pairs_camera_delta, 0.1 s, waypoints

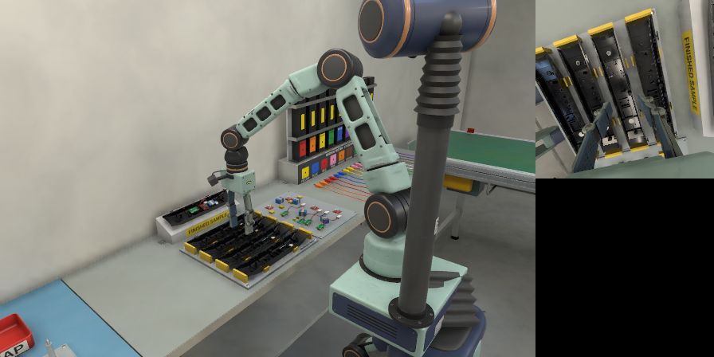R -84 142 1226, 3 93 37, -72 -23 65, 58. Base. Camera 1448, -3 -93 -37

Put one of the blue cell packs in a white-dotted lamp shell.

position x=+16 y=-36 z=+25 rotation rx=+0.0 ry=+11.6 rz=+4.5 | base forward=+0 left=+0 turn_left=+0.0
